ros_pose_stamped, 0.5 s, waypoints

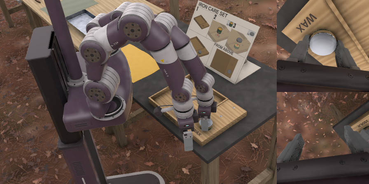R 321 -279 1028, 1 0 -100, 0 100 0, 94. L 438 -78 873, 1 0 -100, 35 94 0, 58. Base. Camera 209 -1133 1993, -3 76 -64, 99 -8 -14
right_pose: {position: {x: 0.3207, y: -0.2788, z: 1.0280}, orientation: {x: -0.001, y: 1.000, z: -0.001, w: 0.003}}
right_gripper: {position: 0.0940}
left_pose: {position: {x: 0.4380, y: -0.0784, z: 0.8727}, orientation: {x: 0.178, y: 0.984, z: 0.001, w: 0.007}}
left_gripper: {position: 0.0584}
base: {forward: 0.0000, left: 0.0000, turn_left: 0.000}

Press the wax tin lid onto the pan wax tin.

right_pose: {position: {x: 0.3216, y: -0.2790, z: 1.0280}, orientation: {x: -0.001, y: 1.000, z: -0.001, w: 0.003}}
left_pose: {position: {x: 0.4371, y: -0.0779, z: 0.8836}, orientation: {x: 0.179, y: 0.984, z: 0.002, w: 0.005}}
left_gripper: {position: 0.0485}
base: {forward: 0.0000, left: -0.0001, turn_left: 0.000}
